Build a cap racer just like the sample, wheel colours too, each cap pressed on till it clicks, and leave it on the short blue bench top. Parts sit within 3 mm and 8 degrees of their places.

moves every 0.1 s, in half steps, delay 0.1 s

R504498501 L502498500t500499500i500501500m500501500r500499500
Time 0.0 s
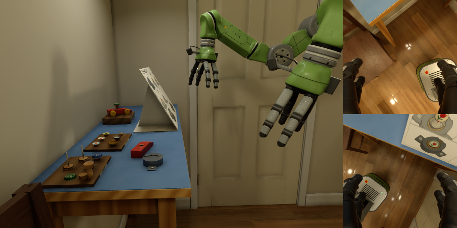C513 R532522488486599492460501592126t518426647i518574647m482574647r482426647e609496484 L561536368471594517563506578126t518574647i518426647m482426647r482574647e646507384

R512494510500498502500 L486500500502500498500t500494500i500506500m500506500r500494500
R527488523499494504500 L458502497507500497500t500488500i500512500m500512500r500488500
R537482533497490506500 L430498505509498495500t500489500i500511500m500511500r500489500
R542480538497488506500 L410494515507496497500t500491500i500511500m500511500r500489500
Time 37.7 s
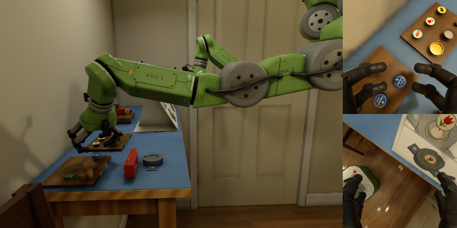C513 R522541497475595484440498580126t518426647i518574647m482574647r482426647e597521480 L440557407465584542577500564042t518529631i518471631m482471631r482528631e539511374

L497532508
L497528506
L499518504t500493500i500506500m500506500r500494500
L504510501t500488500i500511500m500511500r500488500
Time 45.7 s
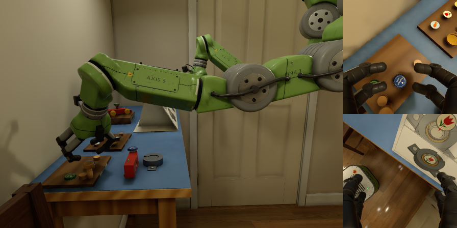C513 R522541497475595484440498580126t518426647i518574647m482574647r482426647e598521480 L439557394462584540571500570042t518529631i518471631m482471631r482529631e540512369

hold
hold
hold
L502500502
hold
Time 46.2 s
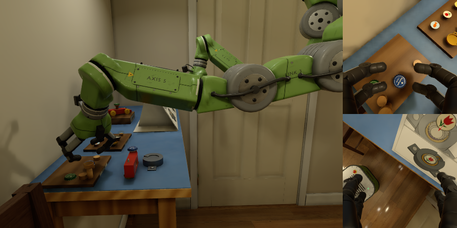C513 R522541497475595484440498580126t518426647i518574647m482574647r482426647e597521480 L439557394461583539571500570042t518529631i518471631m482471631r482529631e540512369

L502498500
hold
hold
L499514504498500500500
L495530507
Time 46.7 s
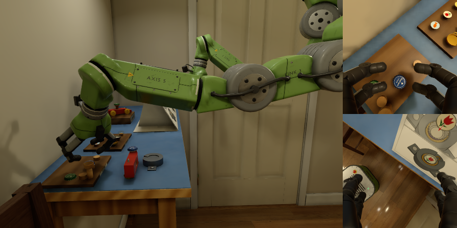C513 R522541497475595484440498580126t518426647i518574647m482574647r482426647e597521480 L439558394462584539571500570042t518529631i518471631m482471631r482529631e540512369

L497532506
L499522504t500496500i500503500m500503500r500497500
L502514500500500500500t500490500i500509500m500509500r500492500
L502506500t500488500i500512500m500512500r500488500
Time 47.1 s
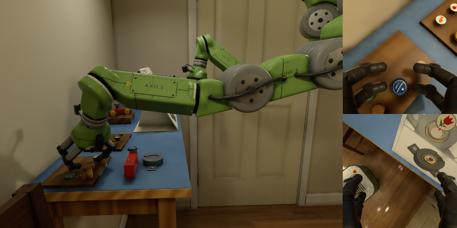C513 R522541497475595484440498580126t518426647i518574647m482574647r482426647e597521480 L438564395462584539571500570034t518524631i518475631m482474631r482526631e539513370

Lt500498500i500502500m500503500r500497500
Lt500502499i500502498m500502498r500498498
Lt500502499i500502498m500503497r500497498
Lt500498499i500505498m500505498r500495498
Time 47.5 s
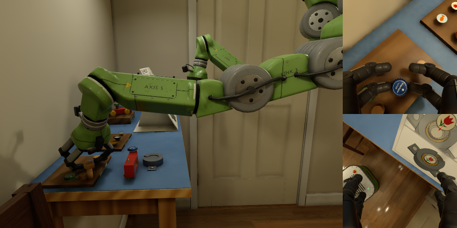C513 R522541497475595484440498580126t518426647i518574647m482574647r482426647e597521480 L438565395462584539571500570025t518521630i518480630m482479630r482522630e539513370

Lm500505499r500495499
Lt500498499i500503499
Lr500495499
Li500501500m500505498
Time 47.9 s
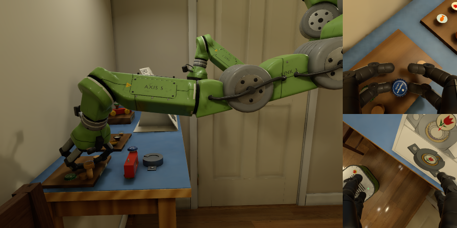C513 R522541497475595484440498580126t518426647i518574647m482574647r482426647e597521480 L438564395462584539571500570018t518518629i518485628m482480630r482521630e539513370

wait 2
L502494498
L504474499500498500500
L509454497500496500500
L535452488500492500500t500498500i500502500m500506498r500494498e531520497
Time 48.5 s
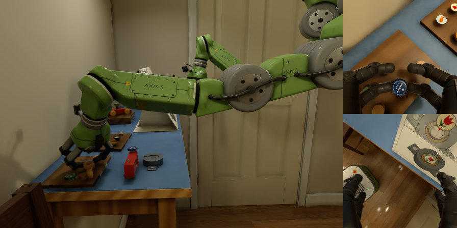C513 R522541497475595484440498580126t518426647i518574647m482574647r482426647e597521480 L438561395462584538571500571018t518518629i518485629m482481630r482520630e540512370

L565460474500488500500e556546493
L587478464500486500500
L594488461500486500500
L596496461500486498500
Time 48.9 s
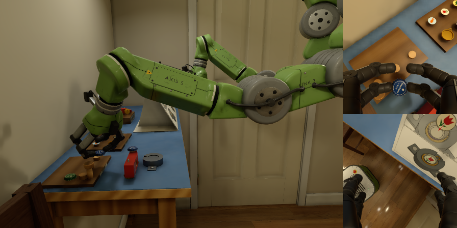C513 R522541497475595483440498580126t518426647i518574647m482574647r482426647e598521480 L449554390458584535565501576014t518517629i518486628m482481630r482519630e551520368

L594498461500486498500
L591498463500486498500
L585498466500488498500
L568498471500490498500
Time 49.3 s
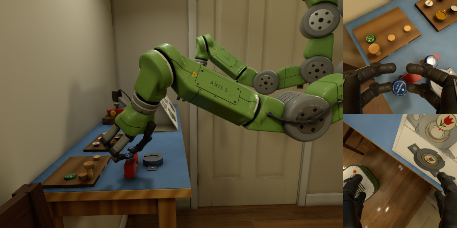C513 R522541497475595483440498580126t518426647i518574647m482574647r482426647e597521480 L471553381454583530555501584014t518517629i518487628m482481630r482519630e574530366

L546498481500494498500
L524500490
hold
L502500500
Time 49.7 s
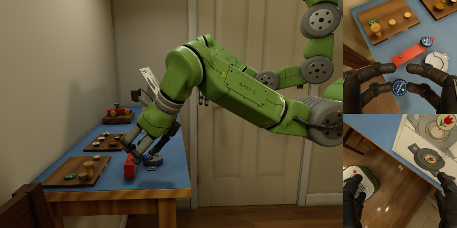C513 R522541497475595484440498580126t518426647i518574647m482574647r482426647e597521480 L479553377453583528552500586014t518517629i518487628m482481630r482519630e579531366

hold
hold
L484498511
L462498524
